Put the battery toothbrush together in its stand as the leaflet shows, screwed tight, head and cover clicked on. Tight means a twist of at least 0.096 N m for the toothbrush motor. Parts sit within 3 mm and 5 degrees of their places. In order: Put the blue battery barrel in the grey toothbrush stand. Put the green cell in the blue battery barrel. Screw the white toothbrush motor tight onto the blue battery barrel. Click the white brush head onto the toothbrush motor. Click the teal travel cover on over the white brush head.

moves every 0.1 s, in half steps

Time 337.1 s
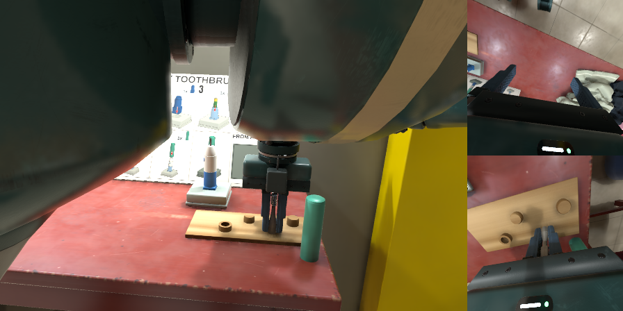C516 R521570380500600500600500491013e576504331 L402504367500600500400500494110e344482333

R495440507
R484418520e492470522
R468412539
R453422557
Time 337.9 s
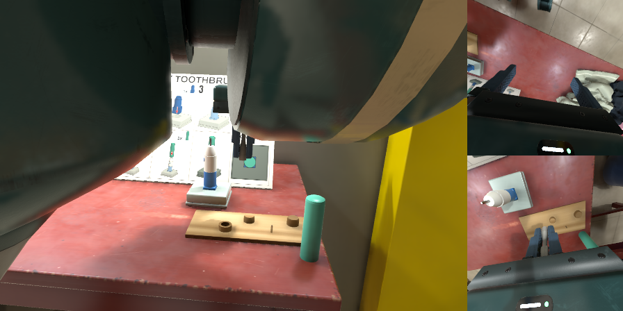C516 R505541400500600499600500490013e560496350 L402504366500600500400500494110e344482333

R438454575
R441462572
R451476561
R467492543
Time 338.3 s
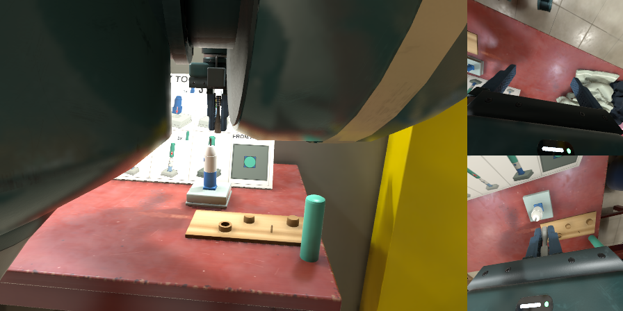C516 R493533415500600499600500491013e542491360 L402504367500600500400500494110e344482333

R482502525
hold
R499502502
hold
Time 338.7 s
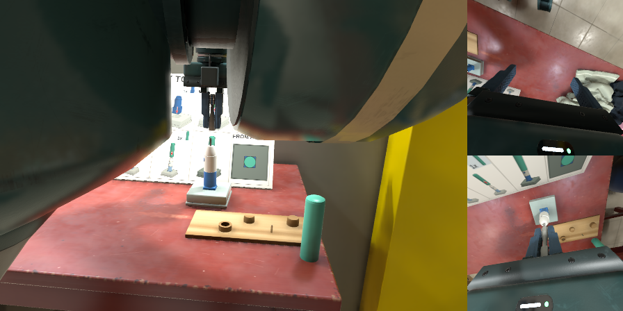C516 R491533418500600500600500490013e538490362 L402504366500600500400500494110e344482333

hold
R500504500
R498508499
R498510499
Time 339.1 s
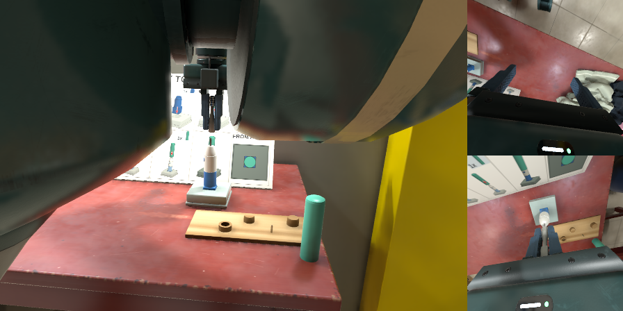C516 R490534418500600500600500490013e538491362 L402504366500600500400500494110e344482333

R498512499
R500512500
R500512500
R500512500
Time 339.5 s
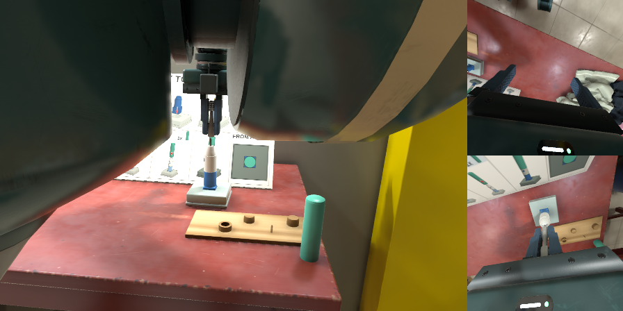C516 R490537418500600500600500490013e538492361 L402504366500600500400500494110e344482333

R500512500
R500512500
R502512501
R502512501
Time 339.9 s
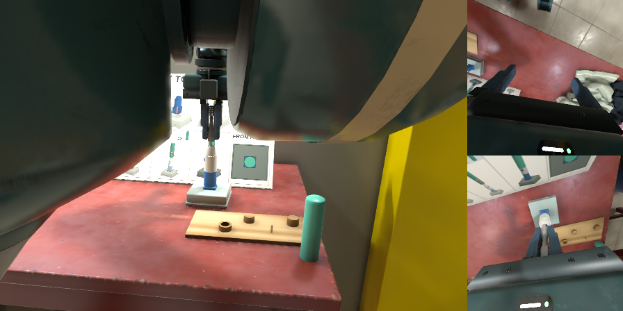C516 R490539418500600500600500491013e538493361 L402504366500600500400500494110e344482333

R500510500
R500510500
R500512500
R500512500
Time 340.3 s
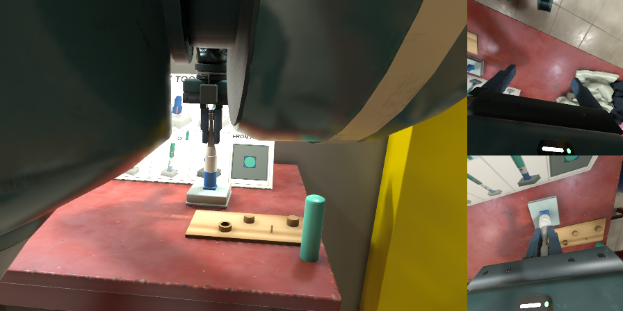C516 R490541418500600500600500491013e538494361 L402504366500600500400500494110e344482333

R500512500
R500518500
hold
R499502502500500500500
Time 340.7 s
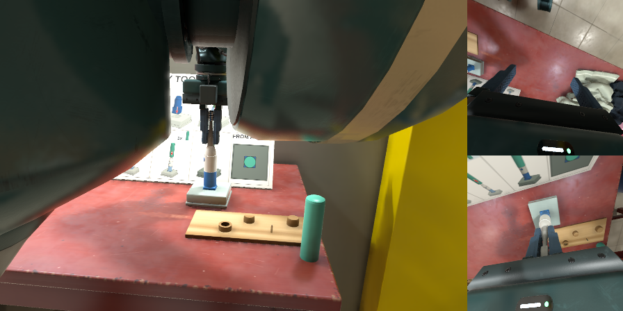C516 R490541418500600500600500490013e538494361 L402504366500600500400500494110e344482333

R502502501
hold
hold
hold
hold
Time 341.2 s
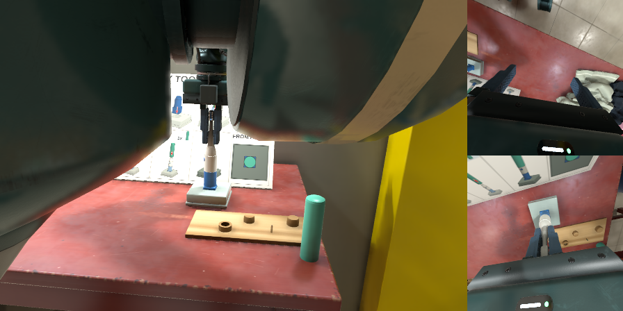C516 R490541418500600500600500491013e539494361 L402504366500600500400500494110e344482333

R502502501500500500517
hold
hold
hold
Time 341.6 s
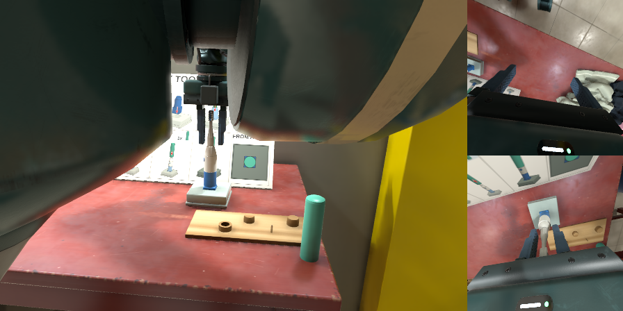C516 R490542418500600500600500491030e539495361 L402504367500600500400500494110e344482333

R500498500
R500482500
R500460500
R500430500
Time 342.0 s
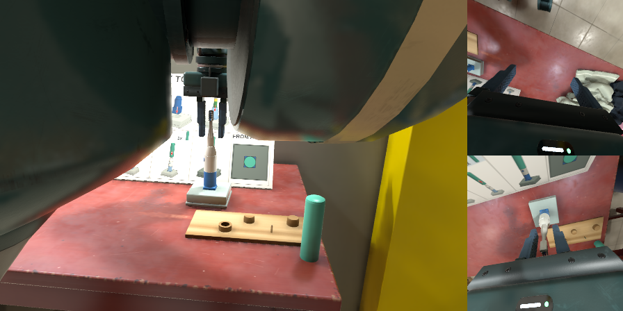C516 R490536418500600500600500491030e539493361 L402504367500600500400500494110e344482333

R500408500
R509406488499498497500
R524420471499498497530e533442487
R545454449500498500500e567458474
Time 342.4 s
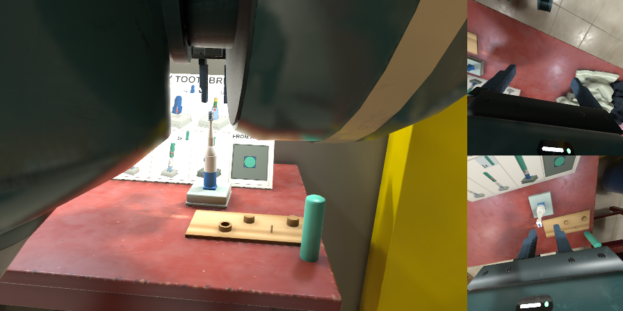C516 R494518414501600501600499491038e541482361 L402504367500600500400500494110e344482333

R563490430e593476458
R568520421497498501500e599498448
R568530421497498501500
R568536423498498499500
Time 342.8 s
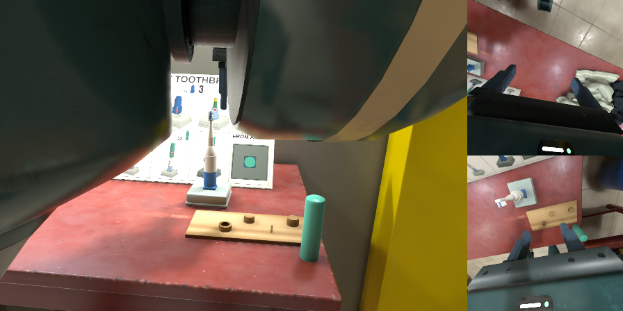C516 R508521397500600500600500493060e561481350 L402504367500600500400500494110e344482333

R565542424498498499500
R565544424
R564546426498498499500
R562548427
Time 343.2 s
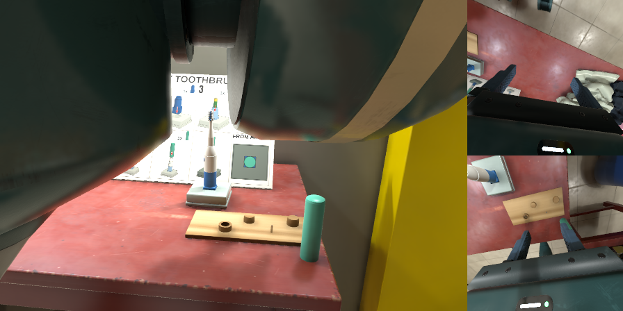C516 R521531381501600500600499494060e576485335 L402504366500600500400500494110e344482333

R561552429500498500500
R557552434499498502500
R550550440
R536542456498498499500
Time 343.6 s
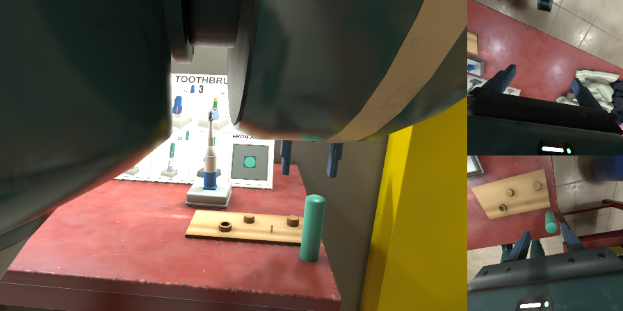C516 R532541367500600500600500495060e586488317 L402504366500600500400500494110e344482333

R523532474
R511520489
hold
hold
hold
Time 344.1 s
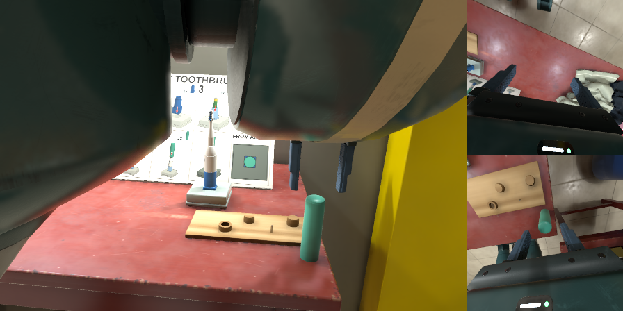C516 R534545365501600500600499496060e588488313 L402504366500600500400500494110e344482333

R502510501
R503526499
R503544499
R503554499500500500486
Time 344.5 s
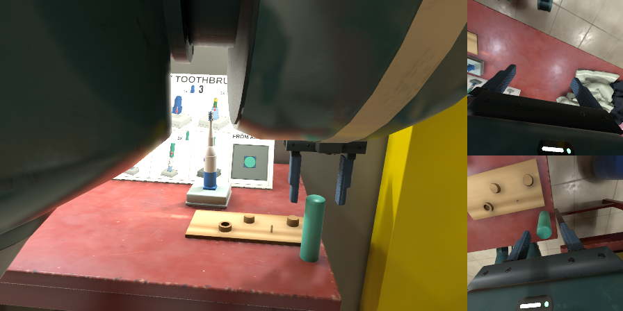C516 R535552365501600500600499496060e588489313 L402504366500600500400500494110e344482333

R500558500
R500554500
R500540500
R500524500
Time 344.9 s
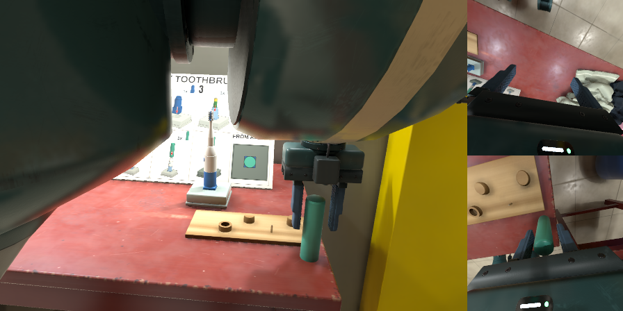C516 R535562365501600500600499496046e587492314 L402504367500600500400500494110e344482333

R500512500
hold
hold
R500498500500500500460
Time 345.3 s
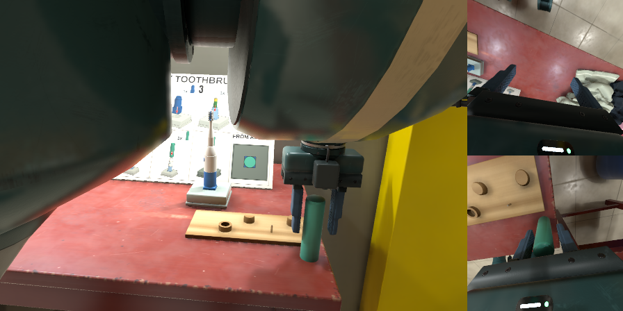C516 R535563365501600500600499496045e587492314 L402504366500600500400500494110e344482333

R500498500500500500460
R500500500500500500460
hold
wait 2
R500498500
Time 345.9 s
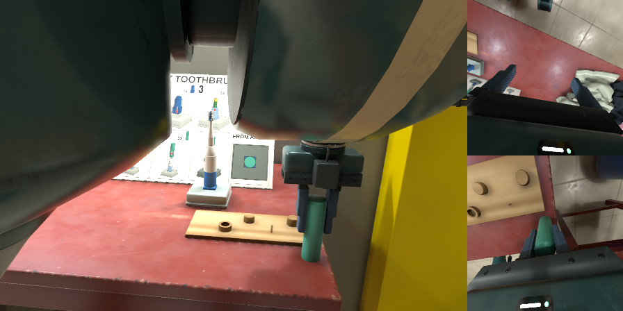C516 R535562365500600500600500496029e587492314 L402504366500600500400500494110e344482333

R500478500
R496454505
R481434523
R463424542
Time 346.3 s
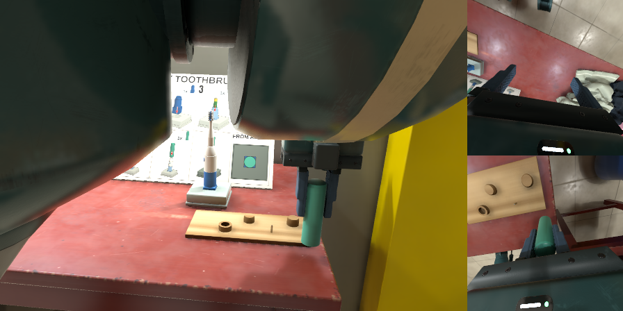C516 R533554367500600500600500496029e587491315 L402504366500600500400500494110e344482333

R451422556
R446426563e460486577
R443432566
R440434567
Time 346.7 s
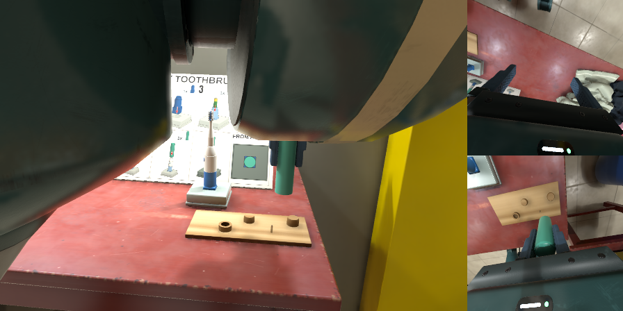C516 R523538380500600499600500496029e579488331 L402504366500600500400500494110e344482333

R440434569
R440436569
R440438569
R440440569
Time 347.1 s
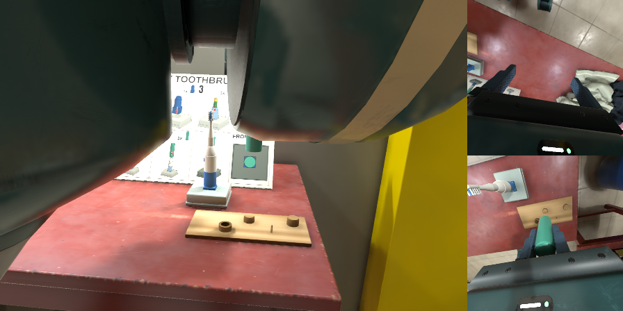C516 R510524395500600499600500496029e565484347 L402504366500600500400500494110e344482333

R437440570
R437442570e416456547
R440448567e415448538
R447458561e418454529
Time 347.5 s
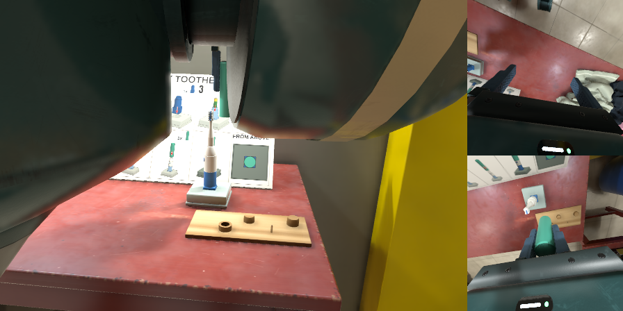C516 R497512410500600499600500496029e547475358 L402504367500600500400500494110e344481333

R460476549e435476520
R475490533
R487498517
hold
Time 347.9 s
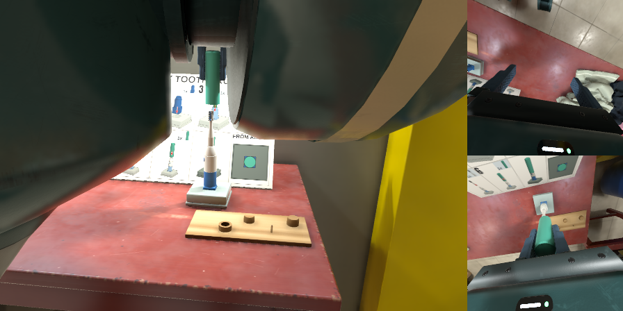C516 R490508417500600499600500496029e536472361 L402504367500600500400500494110e344482333

hold
hold
R500508500
R497518501
